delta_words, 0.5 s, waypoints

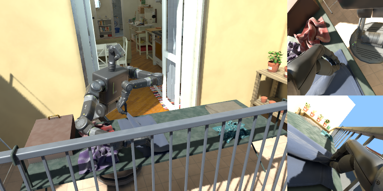R 7 815 1018, 58 79 17, 76 -61 23, 0, tips 16 35 124, 21 51 126, 2 49 126, -12 47 122, -28 49 109. L -181 785 1412, 32 94 10, 90 -34 28, 1, tips 14 -40 124, 22 -54 126, 5 -57 125, -13 -50 121, -27 -51 110. Base. Camera 1623, -2 42 91, 100 4 0

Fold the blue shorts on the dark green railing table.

R left 12 down 21 near 3 tipaway 2 cw 3 tipright 7 close 1t504535483i498477489m503488494r500500500l500500500 L left 30 down 48 near 7 tipaway 1 cw 3 tipright 5 close 1t505464481i497520491m500511495r500501500l500500500 B500500500
